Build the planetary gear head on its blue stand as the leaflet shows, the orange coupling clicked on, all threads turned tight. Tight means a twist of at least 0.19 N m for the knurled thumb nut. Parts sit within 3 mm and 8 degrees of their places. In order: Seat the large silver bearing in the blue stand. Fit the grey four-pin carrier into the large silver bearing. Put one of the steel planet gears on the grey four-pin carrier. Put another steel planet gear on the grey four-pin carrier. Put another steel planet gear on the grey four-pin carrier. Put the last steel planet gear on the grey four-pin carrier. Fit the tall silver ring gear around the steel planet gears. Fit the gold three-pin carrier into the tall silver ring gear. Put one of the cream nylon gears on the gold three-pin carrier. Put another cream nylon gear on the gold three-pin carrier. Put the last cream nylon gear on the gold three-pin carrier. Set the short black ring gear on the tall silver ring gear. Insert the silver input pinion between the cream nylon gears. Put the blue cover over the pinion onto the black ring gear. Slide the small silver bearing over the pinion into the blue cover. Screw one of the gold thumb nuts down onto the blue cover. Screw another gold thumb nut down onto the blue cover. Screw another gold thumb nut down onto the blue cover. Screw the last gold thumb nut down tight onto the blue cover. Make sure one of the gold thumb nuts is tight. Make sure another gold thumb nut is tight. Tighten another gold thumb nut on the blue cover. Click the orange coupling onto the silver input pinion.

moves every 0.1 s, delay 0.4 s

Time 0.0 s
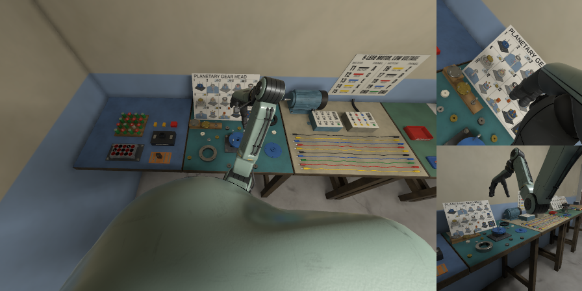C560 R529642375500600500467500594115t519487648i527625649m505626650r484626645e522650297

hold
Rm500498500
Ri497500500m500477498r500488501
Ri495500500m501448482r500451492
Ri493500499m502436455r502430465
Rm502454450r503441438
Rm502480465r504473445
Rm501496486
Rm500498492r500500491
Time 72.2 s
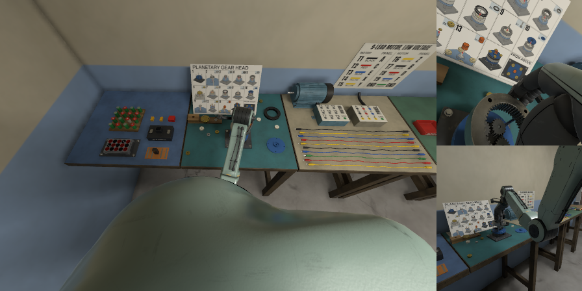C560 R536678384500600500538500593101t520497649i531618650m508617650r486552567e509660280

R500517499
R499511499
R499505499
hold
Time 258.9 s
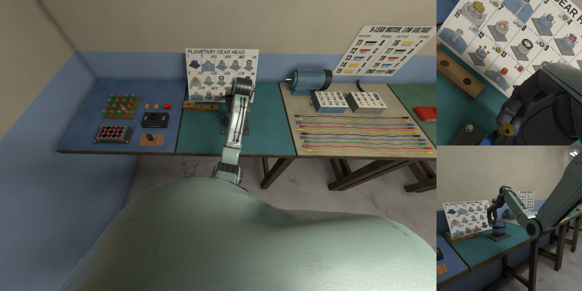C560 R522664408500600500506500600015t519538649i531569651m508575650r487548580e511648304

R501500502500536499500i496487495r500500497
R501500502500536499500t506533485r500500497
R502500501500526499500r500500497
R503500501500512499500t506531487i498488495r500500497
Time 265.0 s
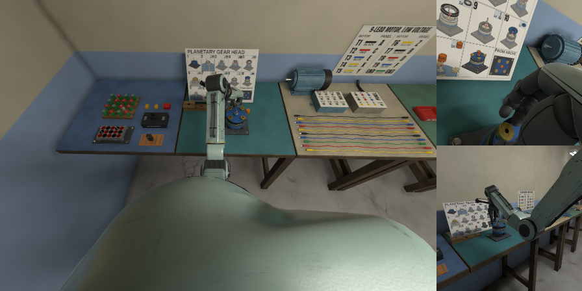C560 R522664408500600500571500571035t519531648i532588649m508583649r487548578e501646307

hold
hold
R499499500
R501493499500499500500
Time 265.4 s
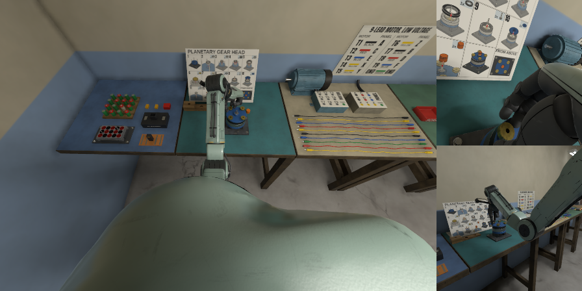C560 R522664408500600500571500571028t519533649i530580650m508580650r487548580e502646307

R503485497500497500500
R510479490500491500500
R517476482500485500500
R521480478500483500500
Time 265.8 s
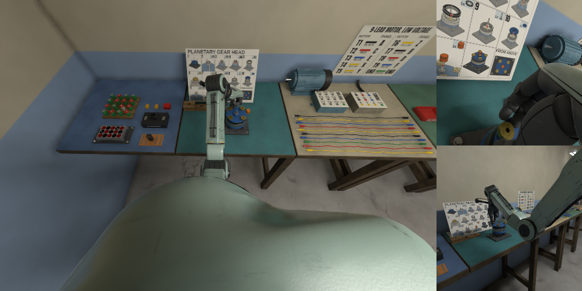C560 R522663408500600500571500571028t519533649i531580650m508580650r487548580e502646307

R522487478500483500500
R520495479499483500500
R518503481499484500500
R515516485500487501500
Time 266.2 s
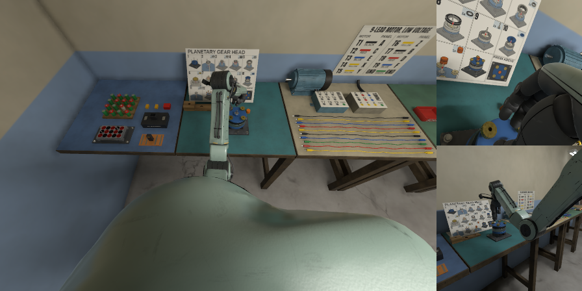C560 R526655403500600500560500580028t519533649i531580650m508580650r487548580e505647306

R512527488500490501500
R507527493
R502520497500496500500t500502500i500498500m500498500
R500512499500486500500t500505500i500494500m500495500
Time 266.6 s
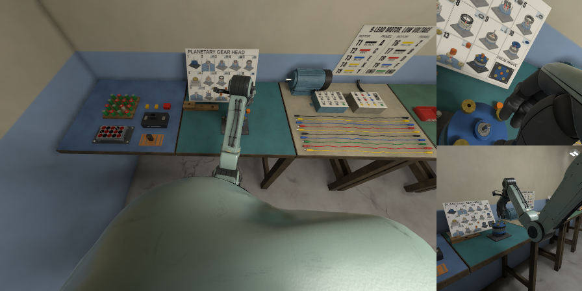C560 R535653393501600500536499593028t519533649i531580650m508580650r487548580e513651297

R500504500500477500500t500505500
R501500500500483500500t500505500i500494500m500495500
Rt500505500i500494500m500495500
R499500500500499500500t499500500i500494500m500499500
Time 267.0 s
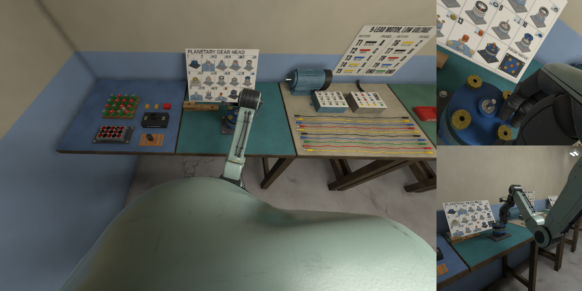C560 R538663391500600500527500596027t519533649i531579650m508580650r487548580e514654292

Rt500506498i500496499m500497499
Rt502521493i498490496m500490496r500500497
R501500500500503500500t504534487i497485494m499484493r500500496
R500500501500515500500t504536484i497484493m499482491
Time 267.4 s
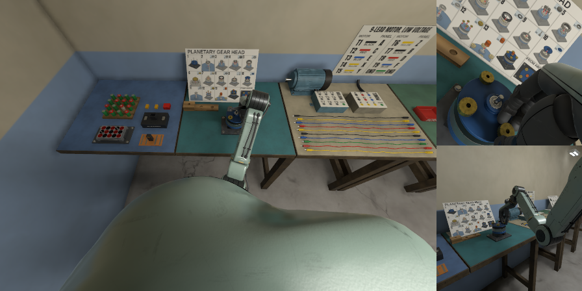C560 R537664391500600500505500600015t520538649i531572650m508574650r487548580e516654292

R500500501500527500500r500500497
R500500501500533500500t505536484m499481491r500500497
R500500502500535500500t508536484r500500497
R501500502500535500500t508535484i497488495r500501497
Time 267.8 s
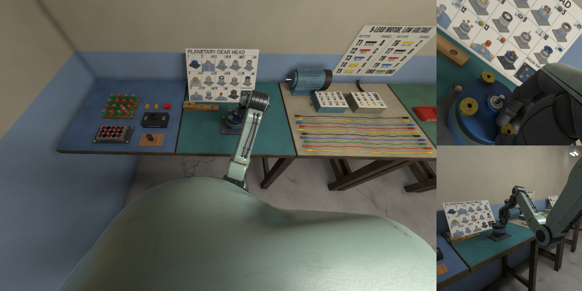C560 R537664390500600500509500600009t520542648i531567649m508572650r487548576e515654292

R501500502500534499500r500501497
R502500502499534499500t503531486i498494498m499478490r500501497
R503500501499533500500t501530486i499498499m498477489r500501497
R504502498499521500500t502528487i499495498
